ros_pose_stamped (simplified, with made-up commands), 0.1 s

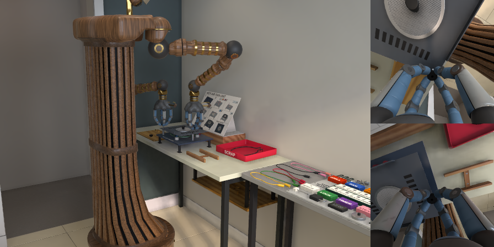R 440 -134 167, -1 -1 -100, -93 -37 1, 22, tips 0 -21 179, 21 0 179, 0 20 179, -21 0 179. L 371 140 151, 0 0 -100, -43 -90 0, 21, tips 0 20 179, 20 0 178, 0 -20 179, -21 0 179. Base. Camera -1232 -2185 789, 60 77 -22, 79 -61 0
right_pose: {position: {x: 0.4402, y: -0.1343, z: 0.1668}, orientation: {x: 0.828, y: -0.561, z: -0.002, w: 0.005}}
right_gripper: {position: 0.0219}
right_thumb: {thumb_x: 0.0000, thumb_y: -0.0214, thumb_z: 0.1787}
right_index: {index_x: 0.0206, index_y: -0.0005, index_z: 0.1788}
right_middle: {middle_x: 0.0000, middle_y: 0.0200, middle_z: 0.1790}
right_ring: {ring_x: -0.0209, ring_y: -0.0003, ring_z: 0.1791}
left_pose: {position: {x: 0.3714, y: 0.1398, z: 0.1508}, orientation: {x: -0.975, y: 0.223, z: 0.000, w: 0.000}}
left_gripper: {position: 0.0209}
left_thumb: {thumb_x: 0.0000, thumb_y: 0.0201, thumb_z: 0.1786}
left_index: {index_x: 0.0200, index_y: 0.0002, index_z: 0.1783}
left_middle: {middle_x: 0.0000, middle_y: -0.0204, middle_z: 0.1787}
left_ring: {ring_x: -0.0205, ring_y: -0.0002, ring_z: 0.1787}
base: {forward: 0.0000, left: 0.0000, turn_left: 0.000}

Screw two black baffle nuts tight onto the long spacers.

right_pose: {position: {x: 0.4456, y: -0.1137, z: 0.1563}, orientation: {x: 0.878, y: -0.479, z: -0.001, w: 0.001}}
right_gripper: {position: 0.0068}
right_thumb: {thumb_x: 0.0000, thumb_y: -0.0140, thumb_z: 0.1749}
right_index: {index_x: 0.0089, index_y: 0.0004, index_z: 0.1730}
right_middle: {middle_x: -0.0012, middle_y: 0.0089, middle_z: 0.1737}
right_ring: {ring_x: -0.0093, ring_y: -0.0017, ring_z: 0.1736}
left_pose: {position: {x: 0.3721, y: 0.1397, z: 0.1501}, orientation: {x: -0.975, y: 0.224, z: 0.000, w: 0.000}}
left_gripper: {position: 0.0064}
left_thumb: {thumb_x: 0.0000, thumb_y: 0.0120, thumb_z: 0.1741}
left_index: {index_x: 0.0090, index_y: 0.0002, index_z: 0.1733}
left_middle: {middle_x: -0.0010, middle_y: -0.0083, middle_z: 0.1736}
left_ring: {ring_x: -0.0085, ring_y: 0.0008, ring_z: 0.1727}
base: {forward: 0.0001, left: -0.0001, turn_left: 0.000}
